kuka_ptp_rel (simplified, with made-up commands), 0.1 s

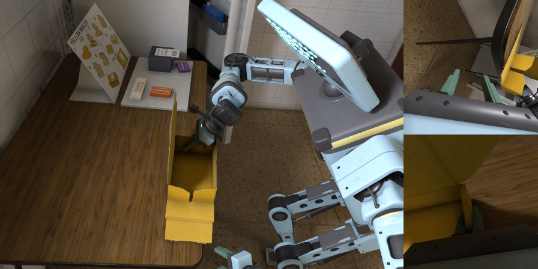R joints 111 31 -88 119 39 -89 86, 550 -92 777, 62 1 -79, 1 -100 0, 9. L joints 67 89 -70 125 122 -11 19, 422 293 703, 48 -66 -58, 23 -54 81, 50. Torso joints 278. Base. Camera 533 767 1577, -3 -76 -65, -100 -3 8

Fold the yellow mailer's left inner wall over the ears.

R: GRIP(5.0)
L: PTP_REL {A1 1.47, A2 -1.45, A3 -0.14, A4 0.02, A5 -7.49, A6 -0.88, A7 8.10}
